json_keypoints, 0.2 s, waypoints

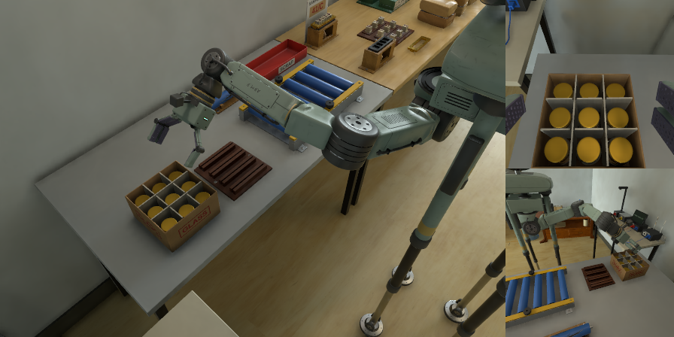R 666 535 221, 3 78 -63, 100 -4 0, 120. Base. Camera 66 881 880, 46 -49 -74, -76 -65 -4
{"arm": {"points": [661.5, 441.2, 296.8, 595.7, 537.5, 221.4, 735.4, 531.5, 221.4]}, "base": [0.0, 0.0, 0.000]}

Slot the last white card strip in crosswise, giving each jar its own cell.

{"done": true}
